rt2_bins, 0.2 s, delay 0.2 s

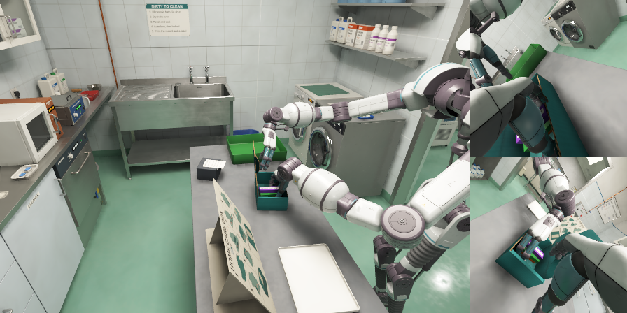R 782 -148 130, 33 17 -93, -10 98 15, 119, tips 22 -14 152, 30 129 153, 6 132 154. L 713 -26 22, 24 0 -97, -7 100 -1, 100, tips 19 2 153, 29 -122 154, 6 -116 154. Base. Camera 823 1062 843, 7 -87 -50, -100 -9 1

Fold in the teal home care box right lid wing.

0 112 111 129 127 128 128 0 128 128 128 128 128 128 128 127 128 128 128 128 128 128 128 73 128 127 128 128 128 128 128 128 128 128 128 128
